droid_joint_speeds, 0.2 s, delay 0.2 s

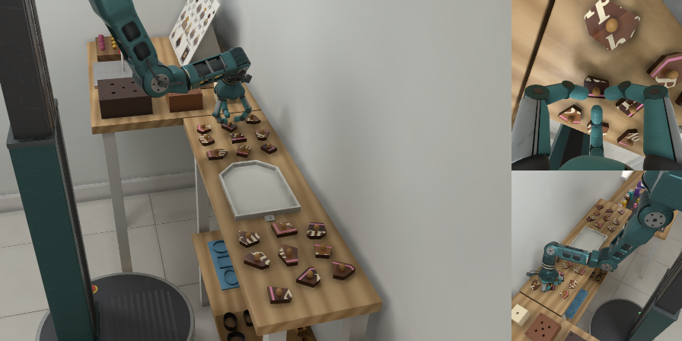R joints -18 15 82 39 -87 104, 440 186 29, 0 0 -100, 9 -100 0, 27, tips 0 -22 137, 19 11 137, -19 11 137. Torso joints 812. Base. Camera 80 -1349 856, 24 81 -54, 96 -27 3

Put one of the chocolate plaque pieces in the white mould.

[0.01, 0.00, -0.11, 0.01, 0.08, -0.08, 0.91, 0.000, 0.011, 0.000, -0.019, -0.011, 0.001, 0.019, -0.011, 0.001, 0.000, 0.000, 0.000, 0.00]
